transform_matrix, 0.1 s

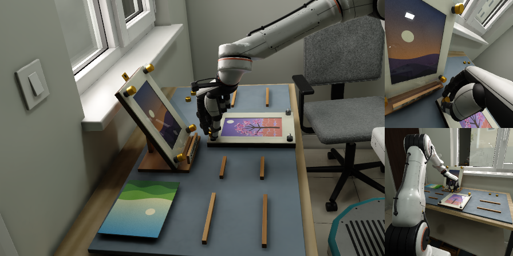R 727 65 68, 1 2 -100, 46 -89 -2, 11, tips 23 49 176, 35 82 177, 8 82 177, -15 61 79, -31 59 72. Base. Camera 647 1109 632, 12 -88 -47, -99 -8 -10
matrix: 0.889 0.458 0.009 0.727 0.458 -0.889 0.022 0.065 0.018 -0.015 -1.000 0.068; gripper: 0.011; thumb: 0.023 0.049 0.176; index: 0.035 0.082 0.177; middle: 0.008 0.082 0.177; ring: -0.015 0.061 0.079; little: -0.031 0.059 0.072
base: 0.000 0.000 0.000

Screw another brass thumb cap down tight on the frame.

matrix: 0.967 0.254 -0.007 0.726 0.254 -0.967 0.017 0.066 -0.003 -0.018 -1.000 0.061; gripper: 0.000; thumb: 0.025 0.075 0.167; index: 0.031 0.070 0.173; middle: 0.008 0.070 0.172; ring: -0.015 0.062 0.079
